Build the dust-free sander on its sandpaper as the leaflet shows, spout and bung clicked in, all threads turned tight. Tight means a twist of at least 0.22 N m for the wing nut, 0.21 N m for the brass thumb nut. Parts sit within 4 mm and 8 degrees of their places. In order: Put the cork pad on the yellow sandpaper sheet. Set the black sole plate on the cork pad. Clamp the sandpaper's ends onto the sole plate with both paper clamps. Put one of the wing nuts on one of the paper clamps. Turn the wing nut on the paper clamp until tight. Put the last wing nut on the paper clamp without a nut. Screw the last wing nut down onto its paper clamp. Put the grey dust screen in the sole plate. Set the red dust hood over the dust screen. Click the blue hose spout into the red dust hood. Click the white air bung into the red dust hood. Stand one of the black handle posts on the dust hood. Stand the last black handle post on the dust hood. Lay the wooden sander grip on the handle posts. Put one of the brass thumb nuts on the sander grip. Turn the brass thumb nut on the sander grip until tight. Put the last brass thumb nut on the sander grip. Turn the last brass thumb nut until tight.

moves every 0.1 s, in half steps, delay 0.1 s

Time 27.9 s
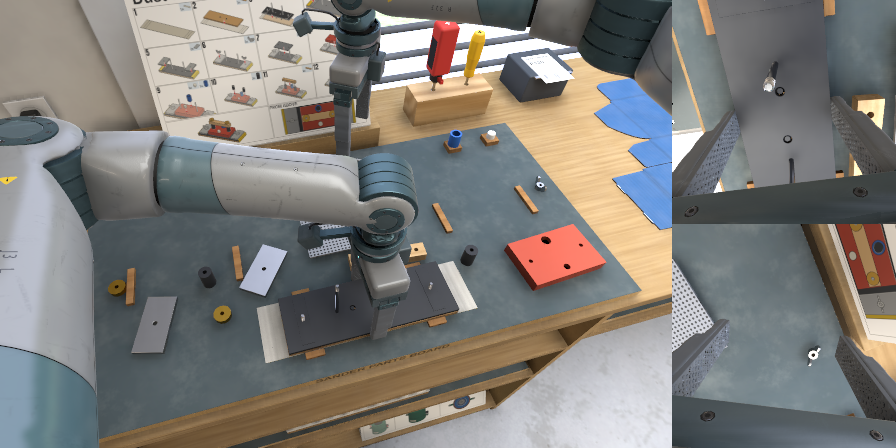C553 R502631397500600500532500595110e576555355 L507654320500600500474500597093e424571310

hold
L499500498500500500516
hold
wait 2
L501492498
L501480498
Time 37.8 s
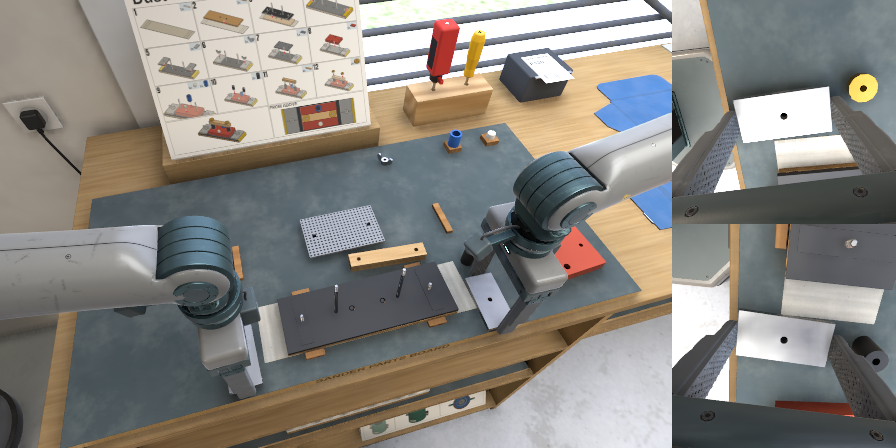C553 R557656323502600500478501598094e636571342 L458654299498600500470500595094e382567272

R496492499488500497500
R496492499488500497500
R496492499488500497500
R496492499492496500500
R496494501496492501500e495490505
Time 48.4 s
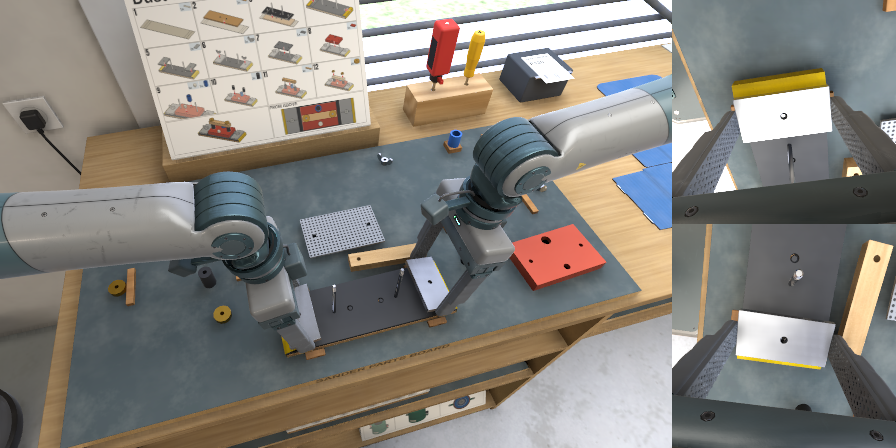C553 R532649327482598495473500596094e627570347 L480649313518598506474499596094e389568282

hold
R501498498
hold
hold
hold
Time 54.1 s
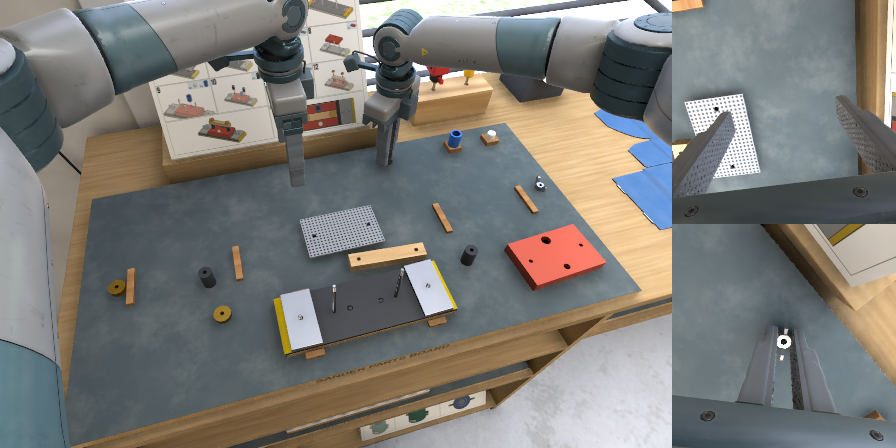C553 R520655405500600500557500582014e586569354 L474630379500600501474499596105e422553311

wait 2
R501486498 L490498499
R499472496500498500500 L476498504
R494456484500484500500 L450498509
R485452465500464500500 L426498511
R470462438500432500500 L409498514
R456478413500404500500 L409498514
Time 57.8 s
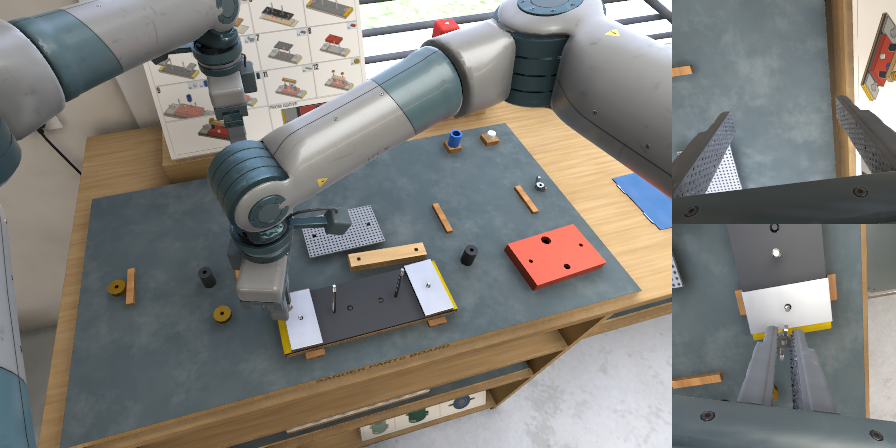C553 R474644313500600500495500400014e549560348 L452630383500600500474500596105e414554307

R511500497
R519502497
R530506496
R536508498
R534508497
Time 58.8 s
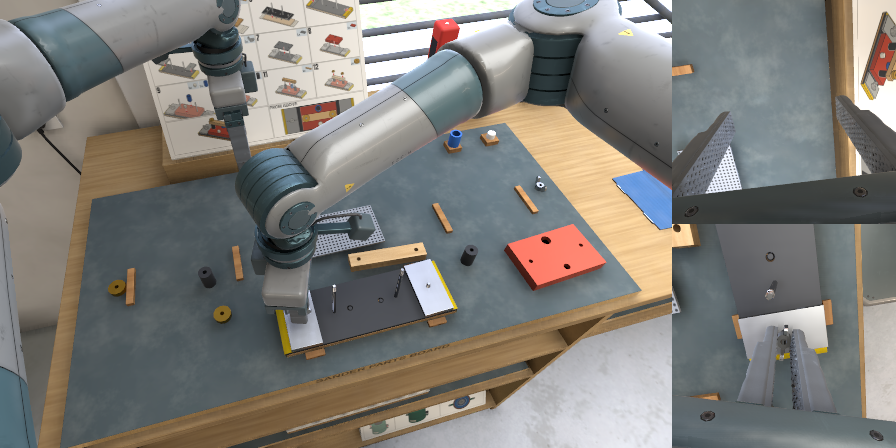C553 R480646313501600500495500400014e554560350 L452630383500600500474500596105e414554307

R502512499
R502512499
hold
hold
hold
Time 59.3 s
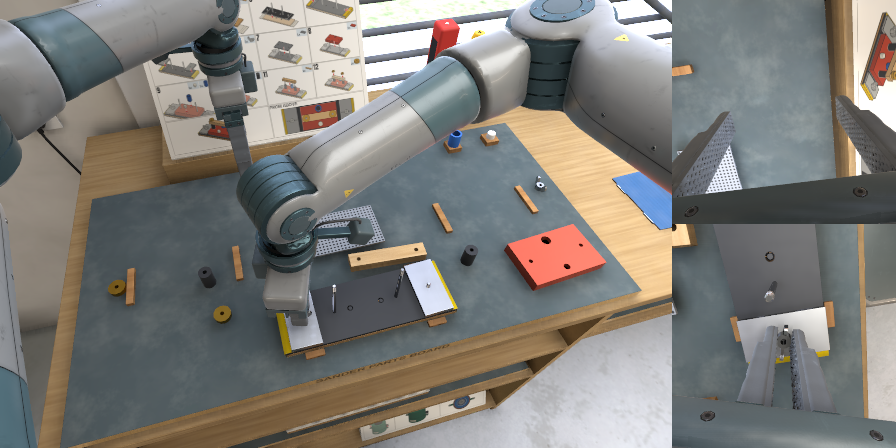C553 R481648313501600500495500400014e554562350 L452630383500600500474500596105e414554307

R502500499500548500500
R503502497500594500500
R501502496499630502500
R501502496499642502500
R501502496500644500500
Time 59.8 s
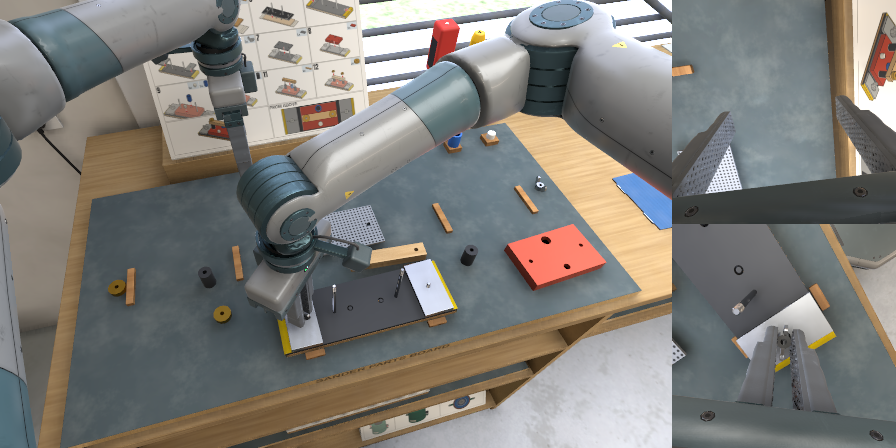C553 R480648313500600500446500416014e555564350 L452630383500600500474500596105e414554307

R501502498500646500500
R501502498500646500500
R501502498499646502500
R501502498499646502500
R501502498500646500500
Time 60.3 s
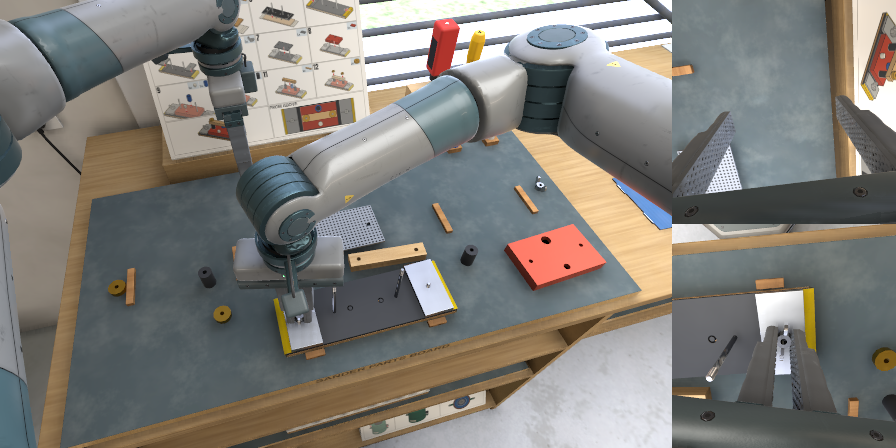C553 R480648313500600500400500507014e556570349 L452630383500600500474500596105e414554307

R500502500500646500500e505530495
R500502500500646500500
R502502501499644502500
R502502501499644502500
R502502501500646500500
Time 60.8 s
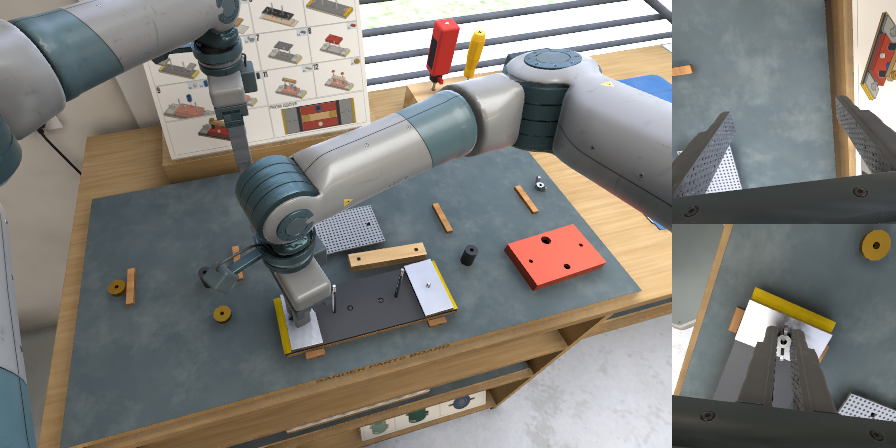C553 R480648313500600500458500591014e557576348 L452630383500600500474500596105e414554307

R502502501500646500500
R504502501500646500500
R504502499500646500500
R504502499500646500500
R504502499500638500532
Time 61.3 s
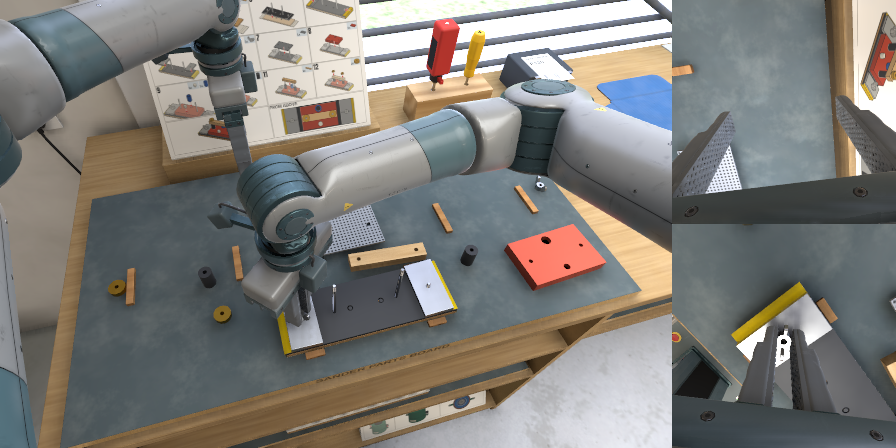C553 R480648313500600500560500580014e558584346 L452630383500600500474500596105e414554307

R504502499500598500500
R502502499500552500500
hold
R502498499500496500500
R503498497500452500500
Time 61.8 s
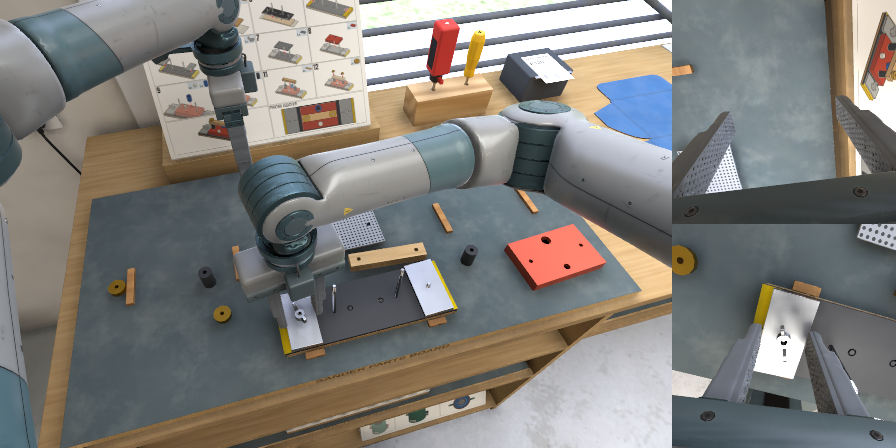C553 R480649314500600500592500539046e558590344 L452630383500600500474500596105e414554307

R501498496500404500500
R501498496500370500500
R501498498500358500500
R502498499499356502500
R503496497499356502500
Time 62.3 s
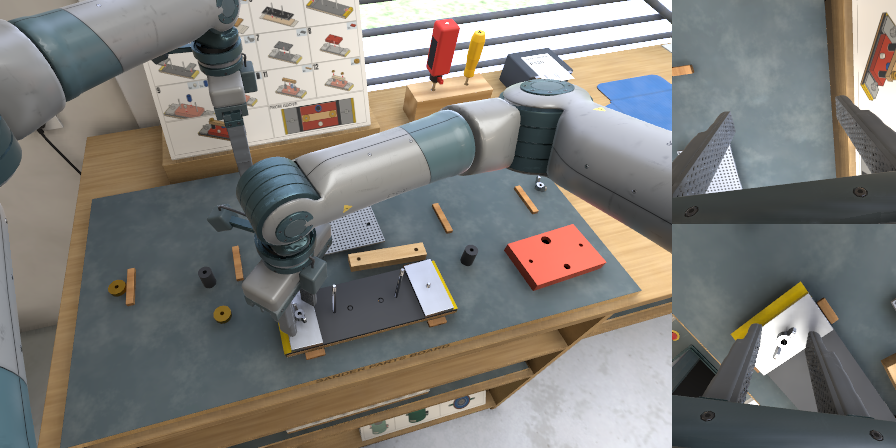C553 R480649313500600500540500592046e557584346 L452630383500600500474500596105e414554307

R503496497500356500500
R503498497500356500500
R502498499500356500500
R502498499500356500500
R502498499500356500500
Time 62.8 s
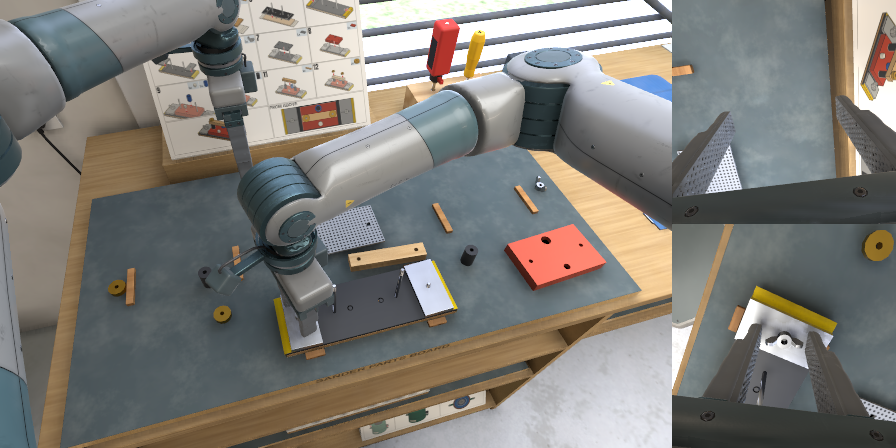C553 R480648313500600500439500579046e557576348 L452630383500600500474500596105e414554307

R502498499500356500500
R502498499500356500500
R502498499498356499500
R502498499500378500461
R502498499500424500500
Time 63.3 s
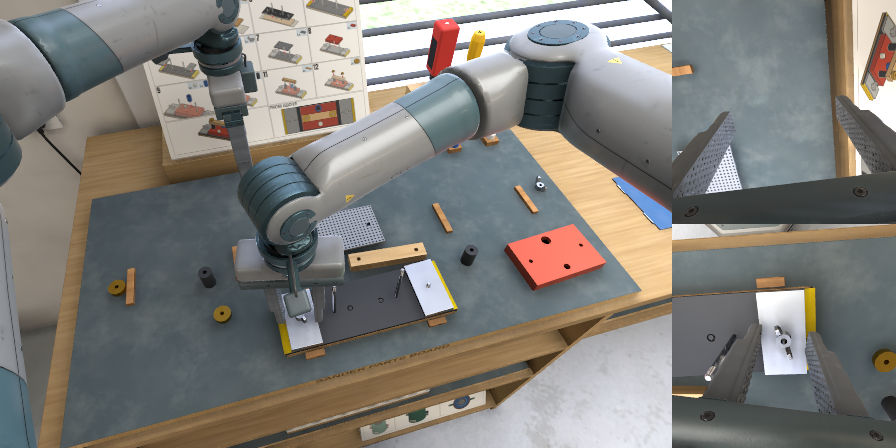C553 R480648313500600500401500485046e556569349 L452630383500600500474500596105e414554307

R502498499500466500500
hold
R502496499500520500500
R502498499500566500500
R502498499500608500500
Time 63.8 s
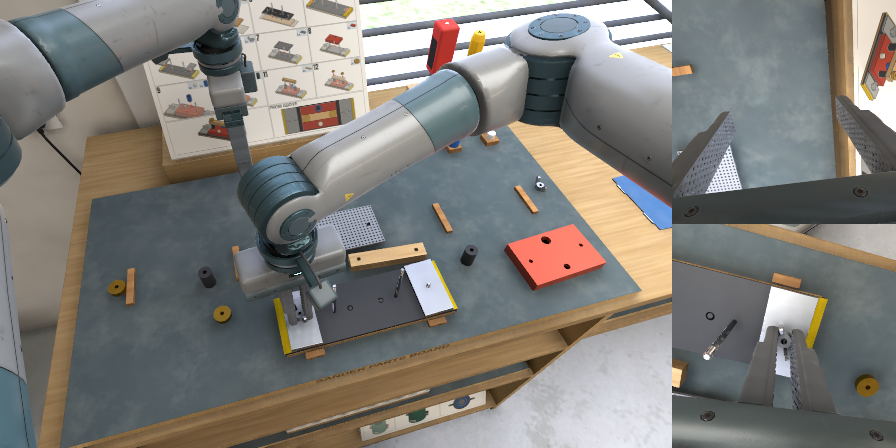C553 R480648313500600500405500468013e555567349 L452630383500600500474500596105e414554307

R502498499500632500500
R502498499500640500500
R502498499500644500500
R502498499500644500500
R502498499500644500500
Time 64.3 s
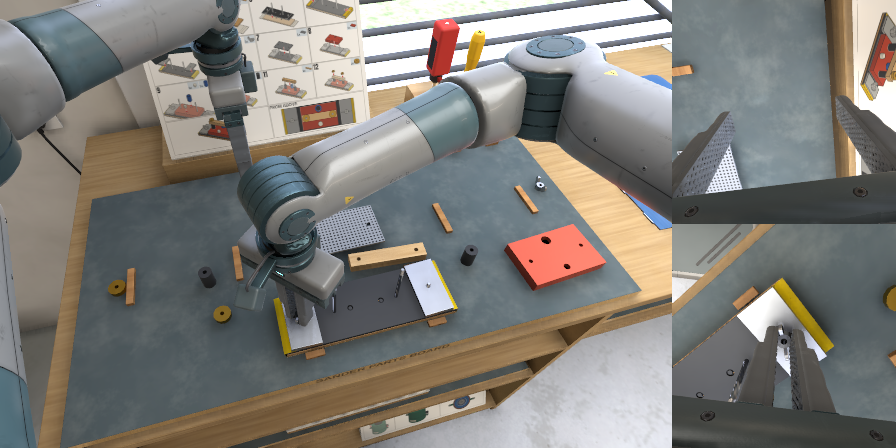C553 R480649313500600500421500561013e556573349 L452630383500600500474500596105e414554307

R502498499500644500500
R502498499500644500500
R502498499500644500500
R503498497502644501500
R503498497500644500500
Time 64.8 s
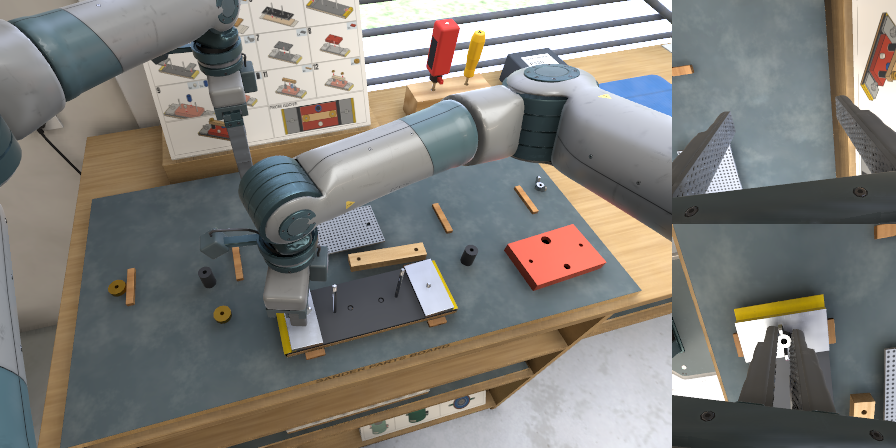C553 R480649313500600500515500599013e558580347 L452630383500600500474500596105e414554307

R503498497500644500500
R502498499500644500533
R502498499500610500500
R501500498500564500500
hold
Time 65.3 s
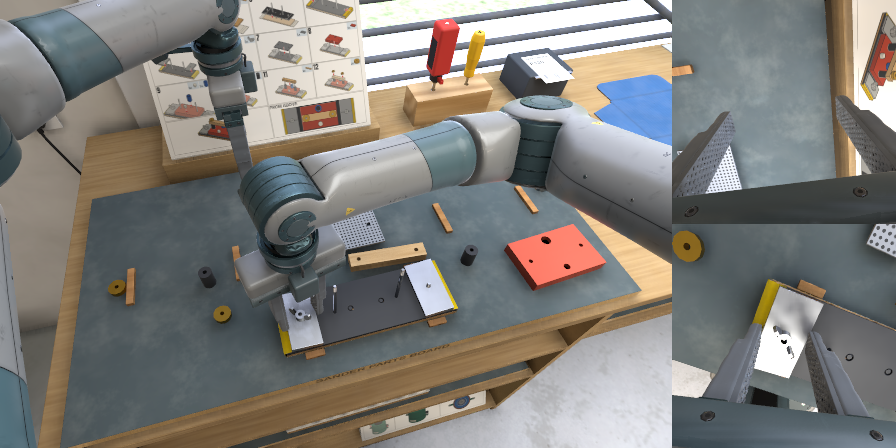C553 R480649313500600500590500544046e559589344 L452630383500600500474500596105e414554307

hold
R502498499
hold
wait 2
R502498499500452500500
R502498499500406500500
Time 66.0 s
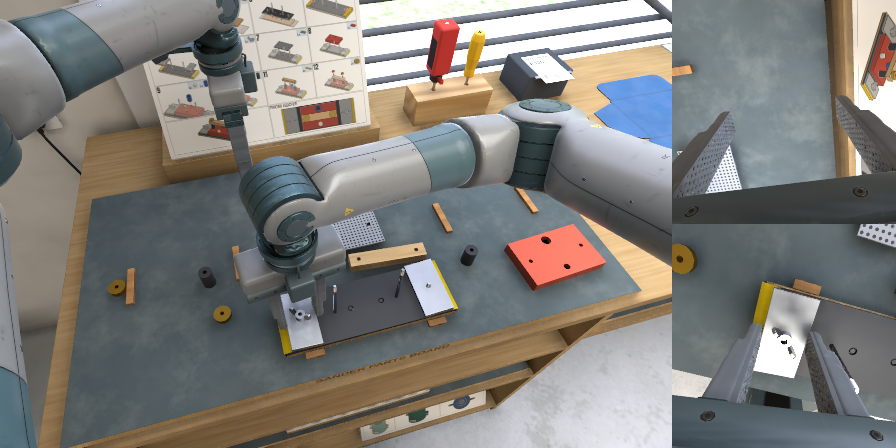C553 R480649313500600500592500539046e558590344 L452630383500600500474500596105e414554307

R502498499502370501500
R502498499502360501500
R502498499500358500500
R501496498498356499500
R500496500500356500500
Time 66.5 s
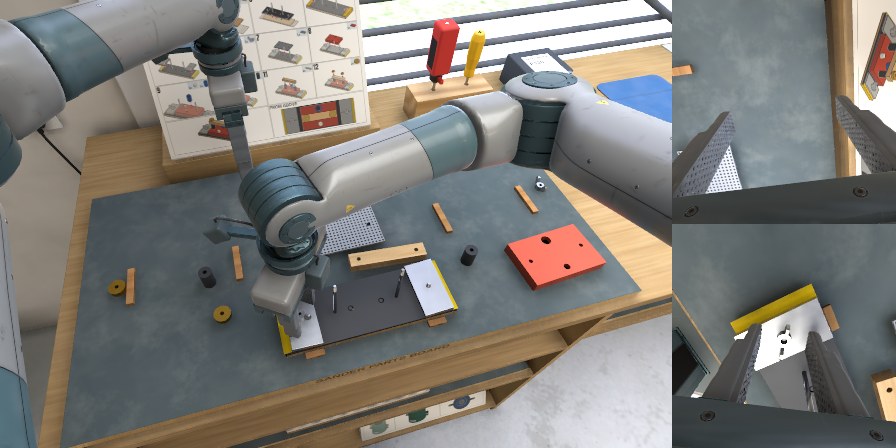C553 R480649313500600501522499598046e558582347 L452630383500600500474500596105e414554307

R502498499500356500500
R502498499500356500500
R503498497498356499500
R503498497498356499500
R502498499500356500500
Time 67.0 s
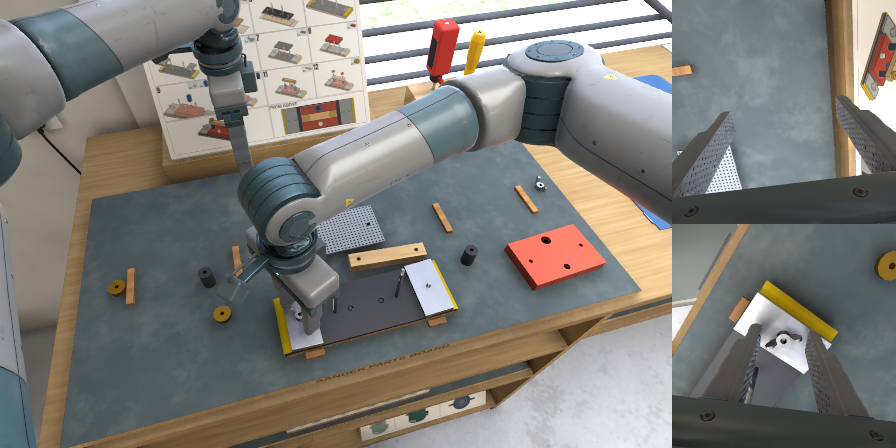C553 R480649313500600500425500566046e557574348 L452630383500600500474500596105e414554307

R502498499500356500500
R502498499500356500500
R502496499500374500460
R501498498500418500500
hold
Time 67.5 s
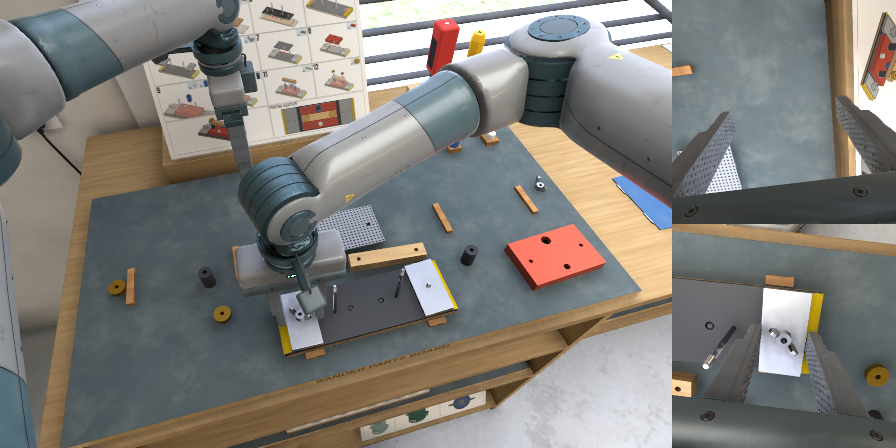C553 R480649313500600500404500471033e555567349 L452630383500600500474500596105e414554307

hold
R502498499500516500500
R502498499500562500500
R502498499500604500500
R502498499500632500500
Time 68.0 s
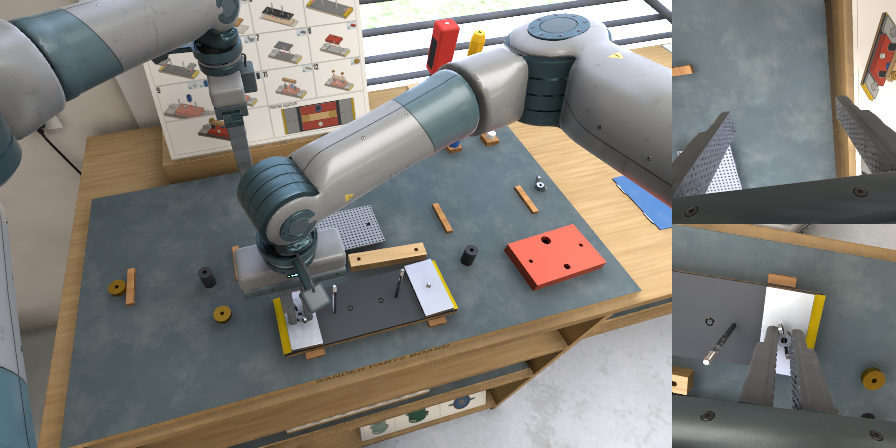C553 R480648313500600500402500481013e555567349 L452630383500600500474500596105e414554307

R502498499500640500500
R502498499499644502500
R501498498499644502500
R501500498500644500500
R501500498500644500500
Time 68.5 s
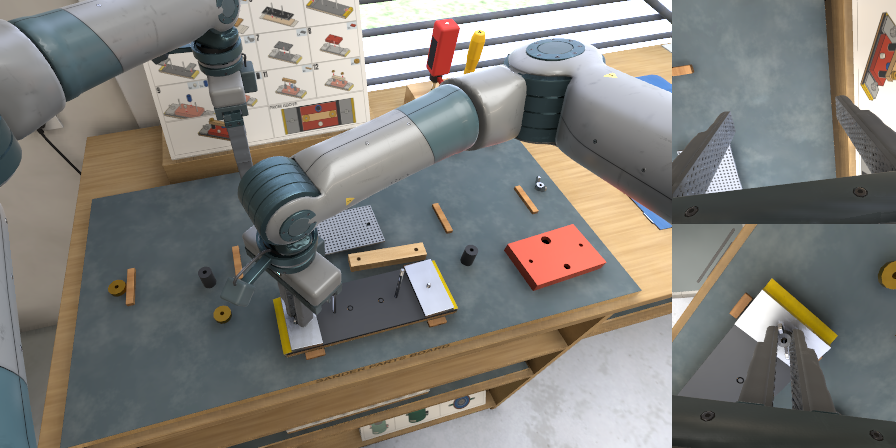C553 R480649313500600500434500575013e557573349 L452630383500600500474500596105e414554307

R502500499500644500500
R502498499499644502500
R502500499500644500500
R502500499500644500500
R502500499500644500500
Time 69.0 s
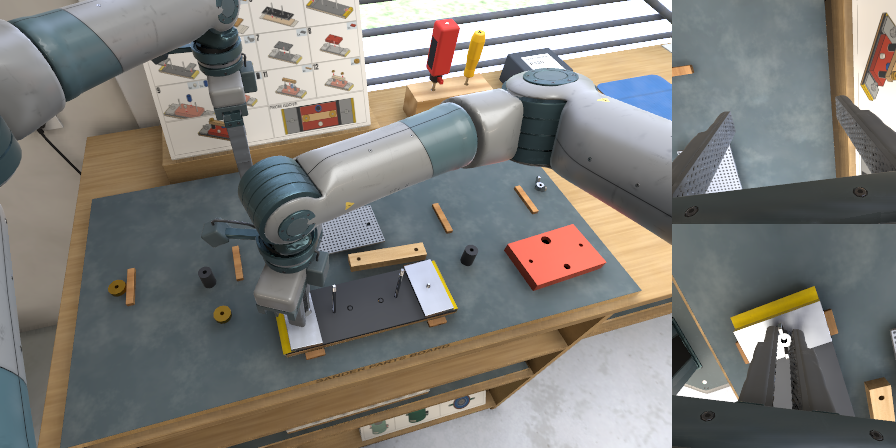C553 R480649313500600500534500594013e558581347 L452630383500600500474500596105e414554307

R502500499502644501533
R502500499500614500500
R503500497500568500500
R502498499
hold
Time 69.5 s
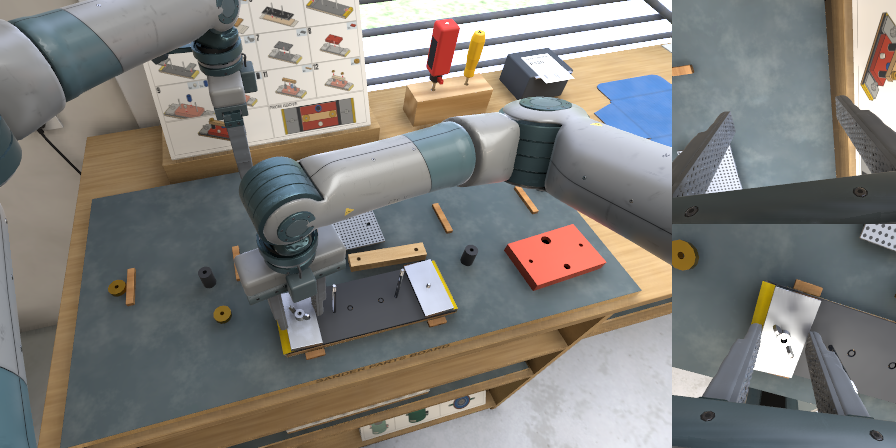C553 R480649313500600500592500540046e558589344 L452630383500600500474500596105e414554307

R501498498502472501500
R501498498502424501500
R501498498500384500500
R502496499500364500500
R502498499500358500500
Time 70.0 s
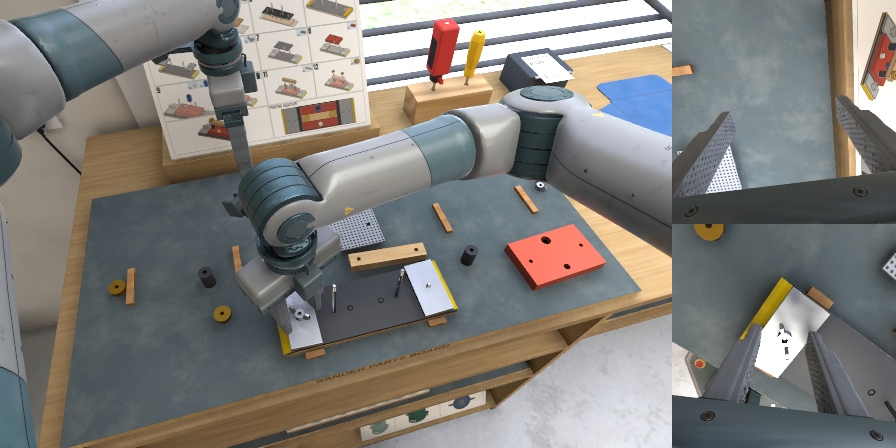C553 R480649313500600500566500575046e558586345 L452630383500600500474500596105e414554307

R502498499500356500500
R502498499500356500500
R503498497498356499500
R502496499498358499500
R502498499500358500500
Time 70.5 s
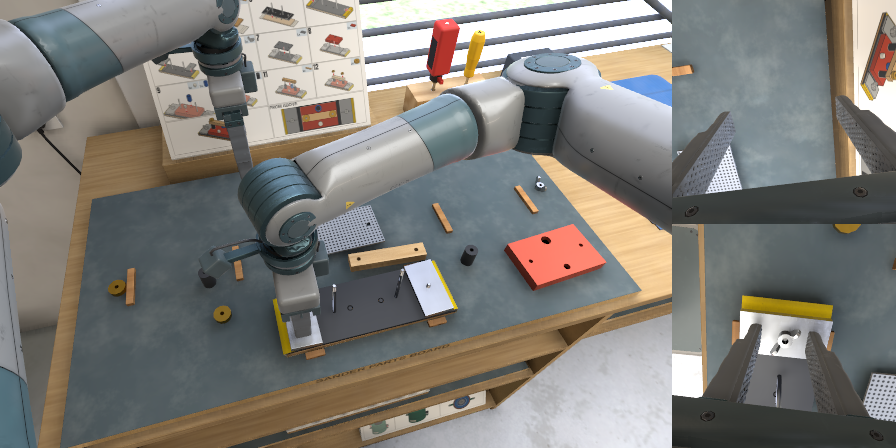C553 R480649313500600500467500594046e557577348 L452630383500600500474500596105e414554307

R502498499500356500500
R502498499500356500500
R502496499500356500500
R501498498498356499500
R502498499498362499460
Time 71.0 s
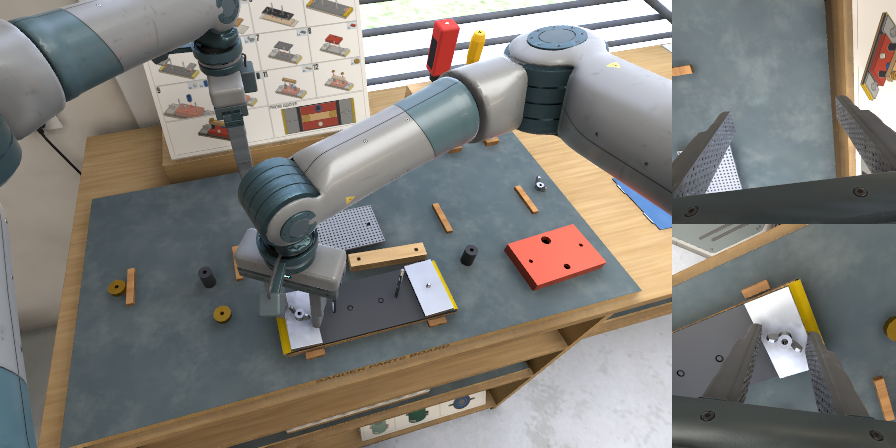C553 R480649313500600500401500516046e556570349 L452630383500600500474500596105e414554307

R502498499500398500500
hold
R502498499500480500500
hold
hold
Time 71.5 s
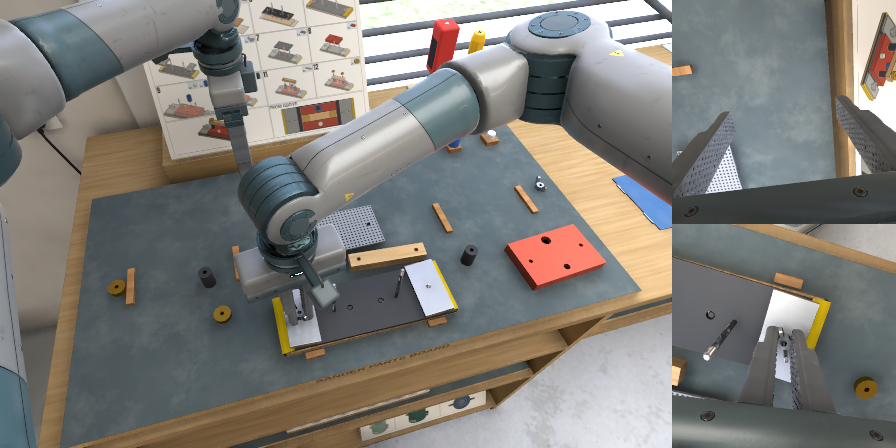C553 R480649313500600500408500462013e555567349 L452630383500600500474500596105e414554307

hold
R501498498500548500500
R501498498500594500500
R502498499500630500500
R502498499500640500500
R502498499500644500500
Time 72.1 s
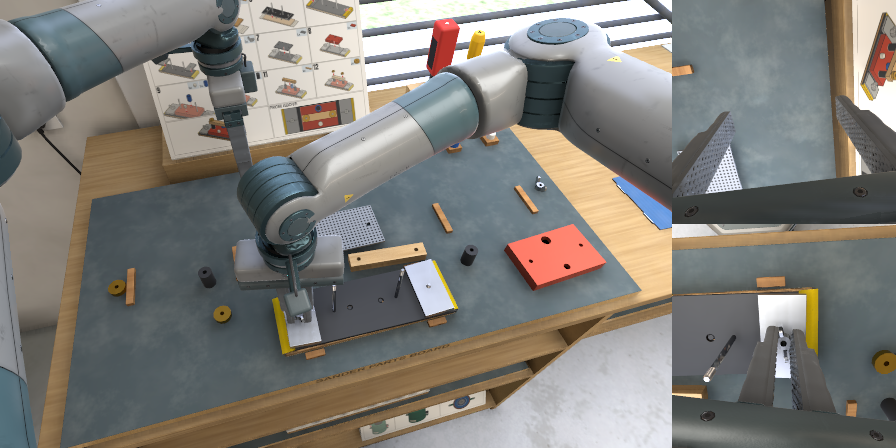C553 R480649313500600500400500504013e556569349 L452630383500600500474500596105e414554307

R503498497500644500500
R504498499500644500500
R505498497500644500500
R504498499500644500500
R502498499500644500500
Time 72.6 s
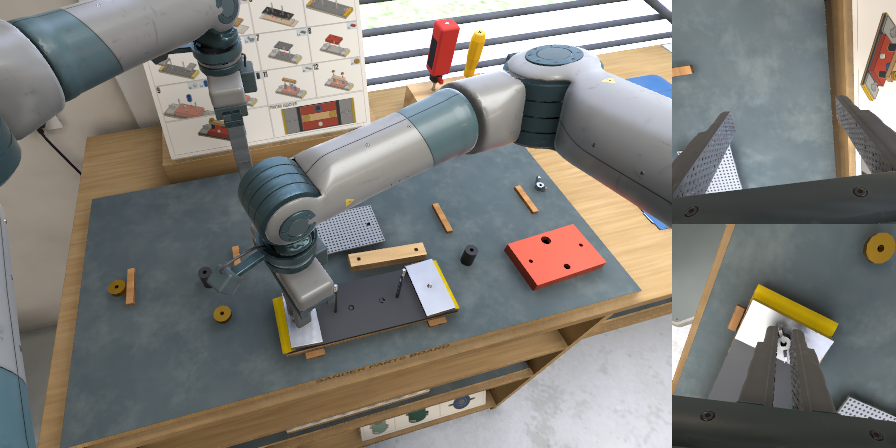C553 R480649313500600500455500589013e557576348 L452630383500600500474500596105e414554307

R502498499500644500500
R502498499500644500500
R503498497500644500500
R503498497500644500500
R503498497500628500533
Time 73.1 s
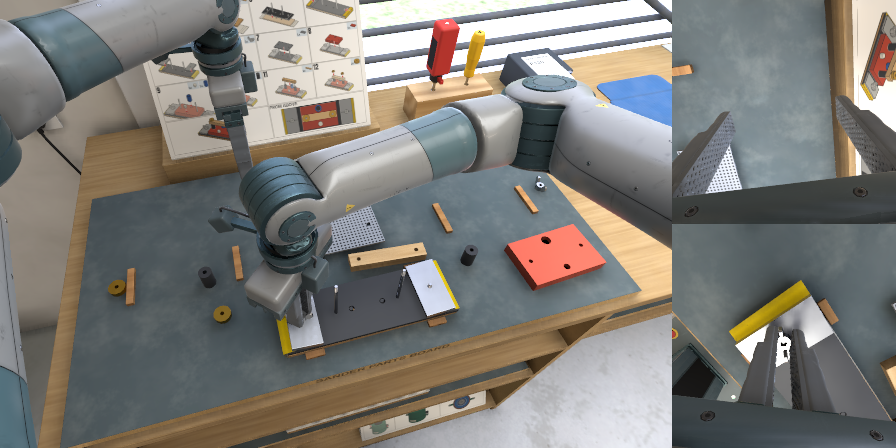C553 R480649313500600500556500583013e558584346 L452630383500600500474500596105e414554307

R502498499500584500500
hold
hold
R501498498500484500500
R501498498500438500500
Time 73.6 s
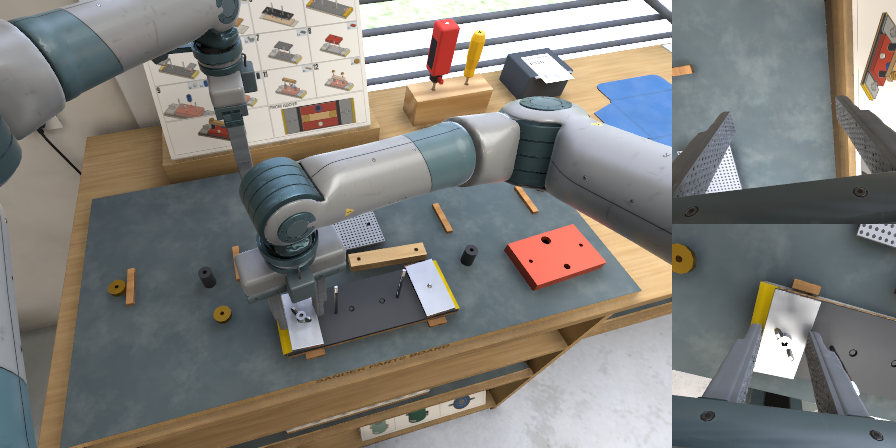C553 R480649313500600500593500538046e558589344 L452630383500600500474500596105e414554307

R501498498500396500500
R502498499500368500500
R502498499500358500500
R502498499500356500500
R502498499499356502500
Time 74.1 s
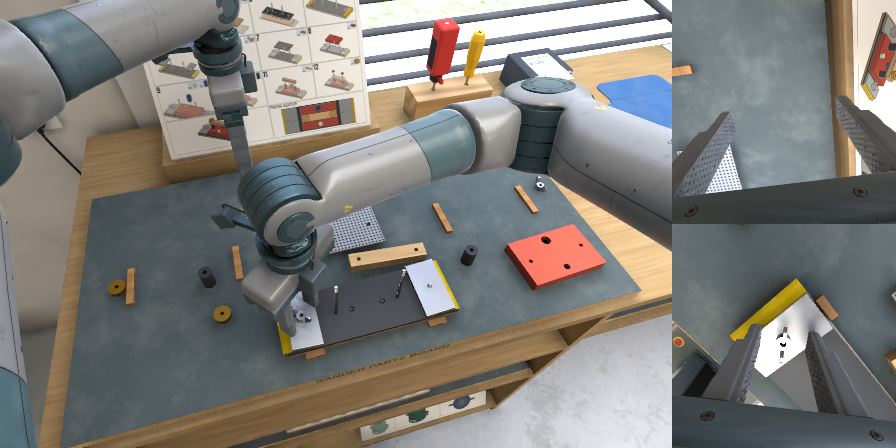C553 R480649313500600500546500589046e558583346 L452630383500600500474500596105e414554307

R502498499499356502500
R502496499500356500500
R502498499500356500500
R501496498500358500500
R502498499500358500500
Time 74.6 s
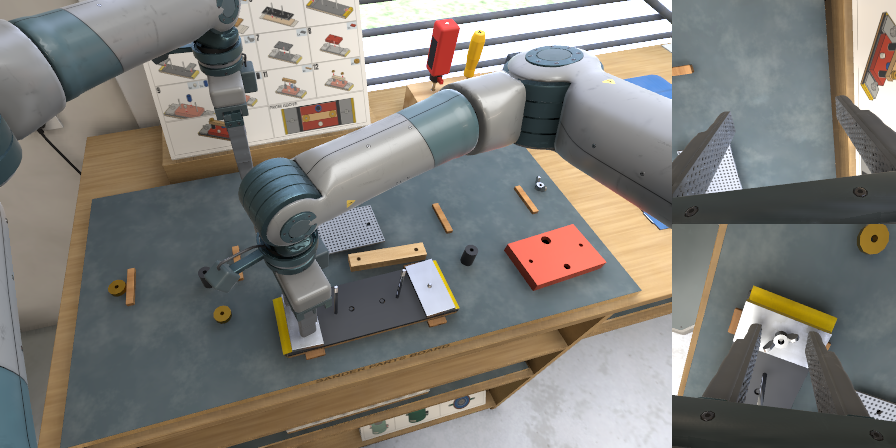C553 R480649313500600500444500583046e557575348 L452630383500600500474500596105e414554307

R502498499500356500500
R503498497498356499500
R502498499500356500460
R502498499500386500500
R502498499500432500500
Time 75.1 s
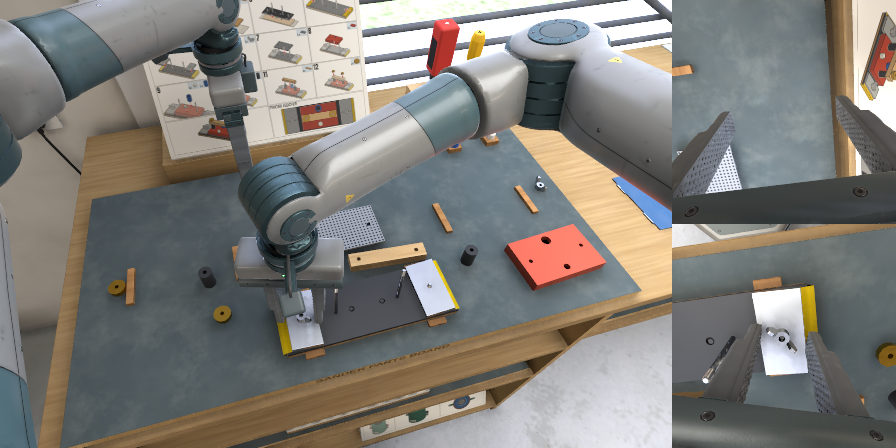C553 R480649313500600500400500491046e556568349 L452630383500600500474500596105e414554307

hold
hold
R502498499500528500500
R502498499500576500500
R502498499500616500500
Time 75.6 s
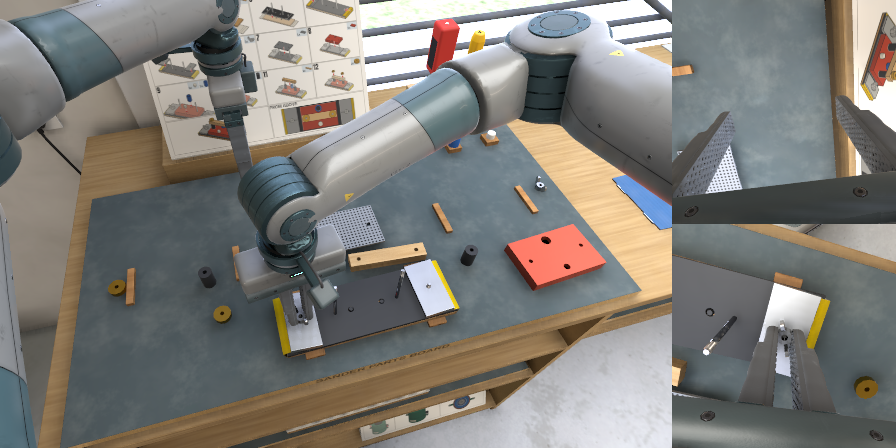C553 R480649313500600500406500465013e555567349 L452630383500600500474500596105e414554307

R501498498500636500500
R501498498500642500500
R501498498500644500500
R501498498502644501500
R501498498502644501500
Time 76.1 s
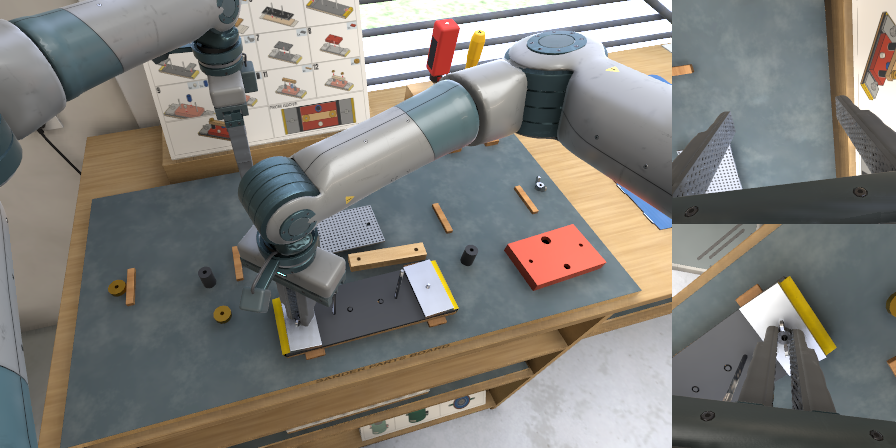C553 R480649313500600499417501556013e556572349 L452630383500600500474500596105e414554307

R501498498501644502500
R501498498501644502500
R501498498501644502500
R501498498502644501500
R500498500502644501500
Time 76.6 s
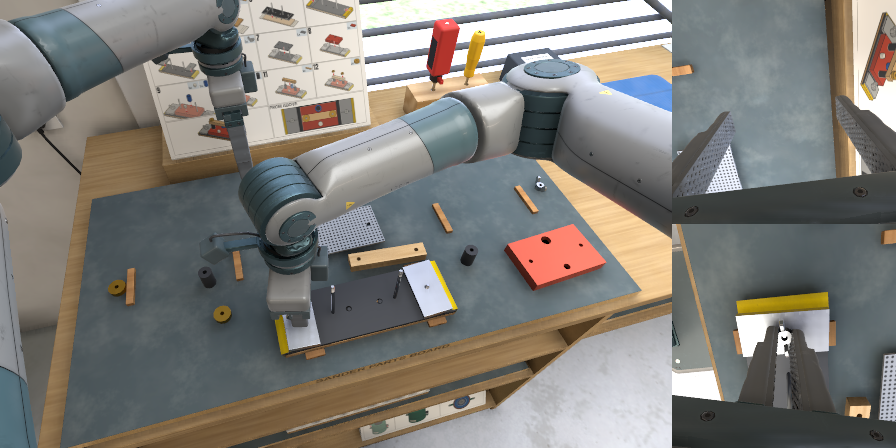C553 R480649313500600500509500600013e558580347 L452630383500600500474500596105e414554307

R500498500500644500500
R502498501502638501533
R502498499502602501500
hold
R502500499500520500500
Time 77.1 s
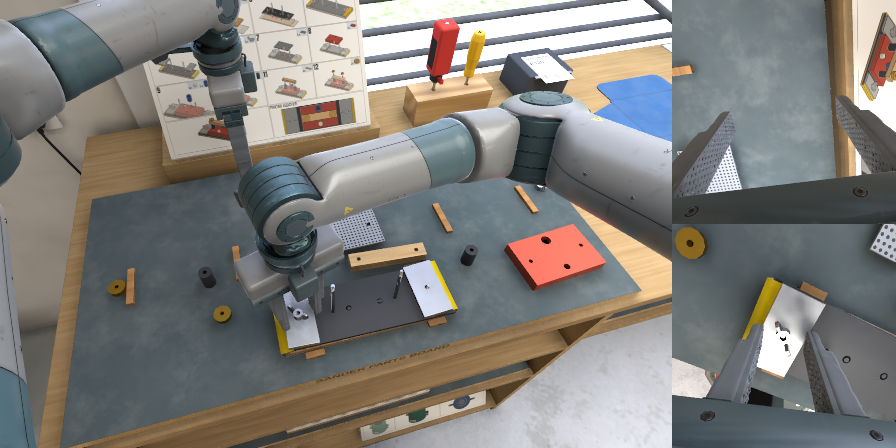C553 R480649313500600500589500546046e558588345 L452630383500600500474500596105e414554307

hold
hold
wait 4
R505498497
hold
hold
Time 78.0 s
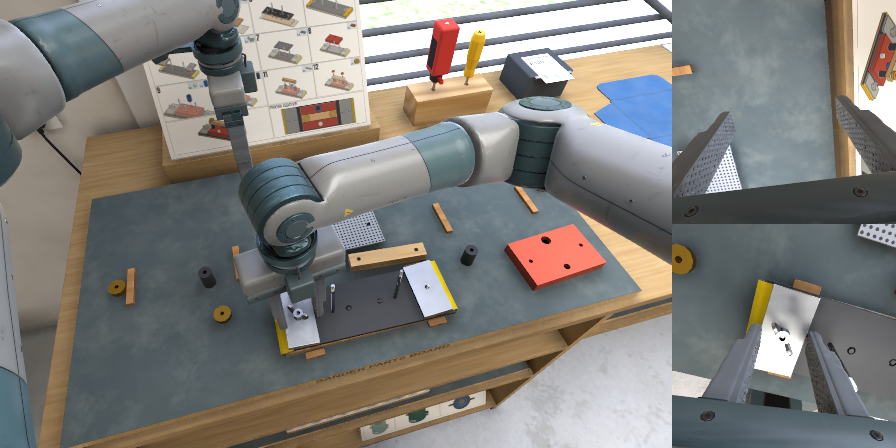C553 R480649313500600500592500538046e558589344 L452630383500600500474500596105e414554307

R502498499
hold
hold
R501498498500452500500
R501498498500406500500
R501496498500370500500
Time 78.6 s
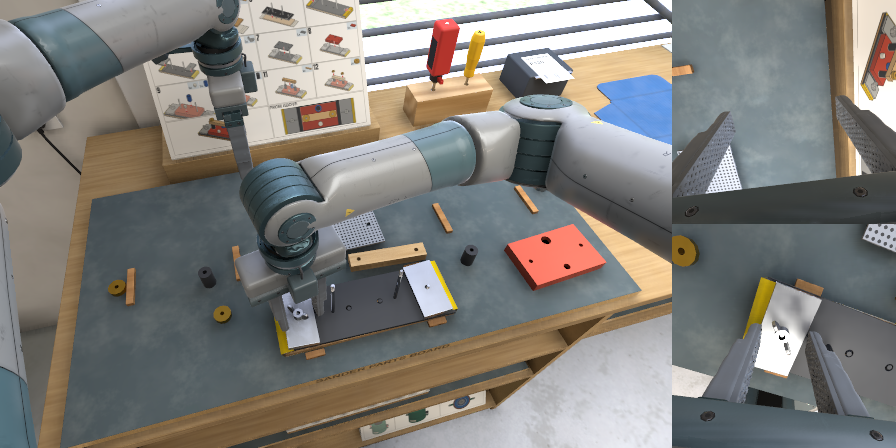C553 R480649313500600500586500551046e558589345 L452630383500600500474500596105e414554307

R502498499500360500500
R502496499499356502500
R502498499499356502500
R502498499499356502500
R502498499500356500500
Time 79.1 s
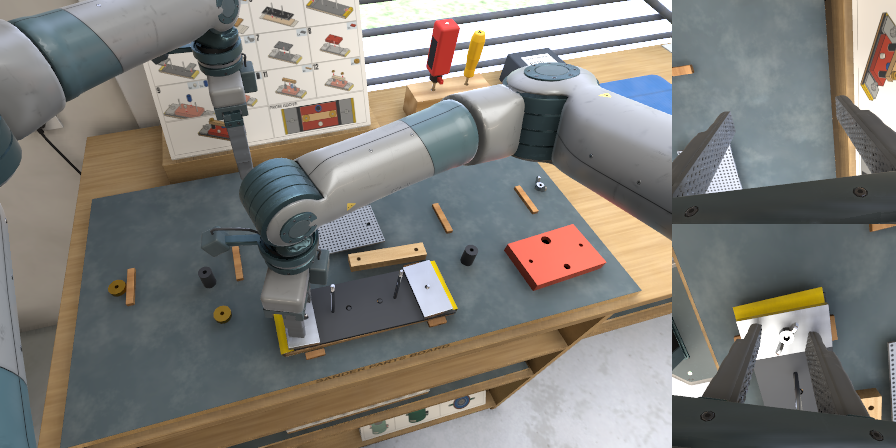C553 R480649313500600500500500600046e558580347 L452630383500600500474500596105e414554307

R502498499500356500500
R501496498500356500500
R502498499500358500500
R502498499500356500500
R502498499500356500500
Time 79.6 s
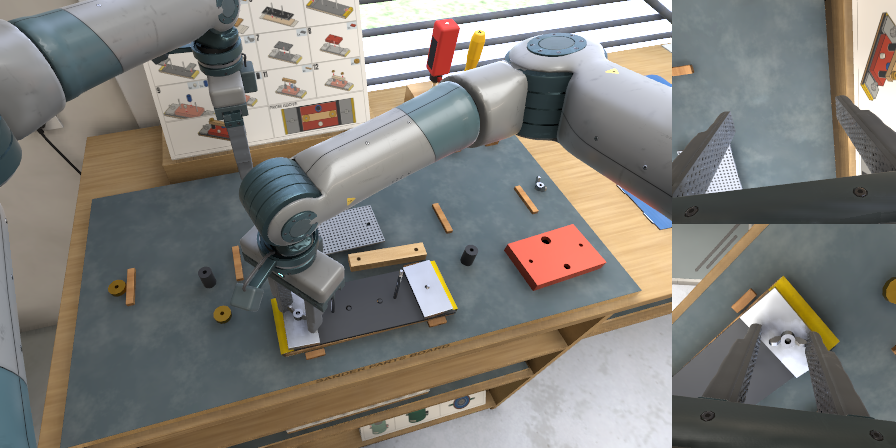C553 R480649313500600500413500549046e557572349 L452630383500600500474500596105e414554307

R502498499500356500500
R502498499500374500460
R502498499500418500500
hold
hold
